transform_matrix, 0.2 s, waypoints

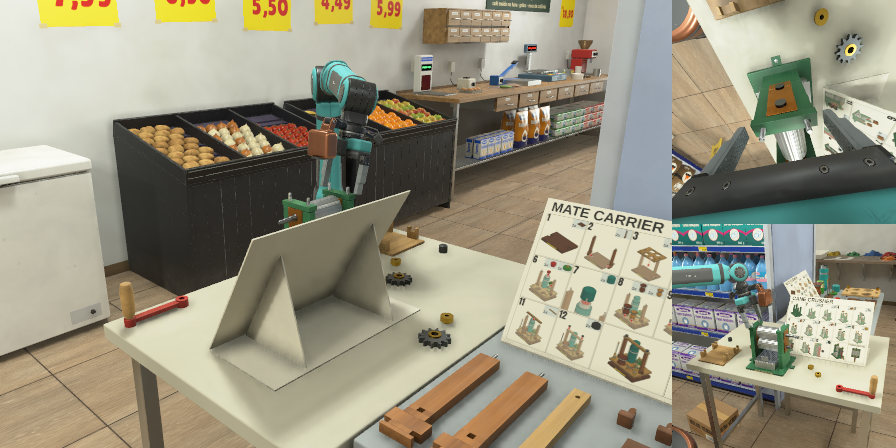R 617 -229 1033, 10 -26 -96, 93 36 0, 104. Base. Camera 1889 -863 1401, -85 42 -31, 44 90 0
matrix: -0.345 0.933 0.098 0.617 0.896 0.359 -0.263 -0.229 -0.280 -0.003 -0.960 1.033; gripper: 0.104
base: 0.000 0.000 0.000

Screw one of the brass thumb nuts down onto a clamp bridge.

matrix: -0.462 0.882 0.096 0.622 0.849 0.471 -0.239 -0.208 -0.256 -0.029 -0.966 1.068; gripper: 0.064
